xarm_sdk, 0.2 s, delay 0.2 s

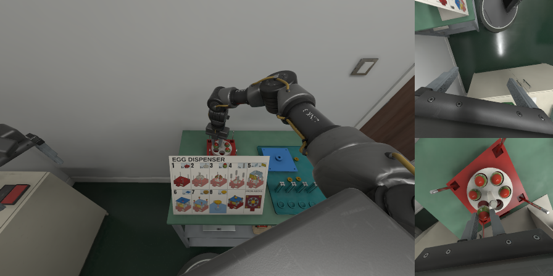R 612 -284 149, 0 0 -100, -70 -72 0, 26. L 430 280 461, 0 0 -100, -71 71 0, 110. Base. Camera 124 -31 776, 63 -26 -73, -38 -93 0
right.set_servo_cartesian([612.1, -283.9, 148.7, -179.9, 0.1, -44.3])
right.set_gripper_position(202)
left.set_servo_cartesian([429.9, 279.8, 460.6, 179.8, 0.0, -135.0])
left.set_gripper_position(850)
base.move(0.0, 0.0, 0.0)

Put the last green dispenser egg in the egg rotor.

right.set_servo_cartesian([612.6, -283.5, 129.2, -179.9, 0.1, -44.3])
right.set_gripper_position(164)
left.set_servo_cartesian([429.9, 280.0, 460.6, 179.8, 0.0, -135.0])
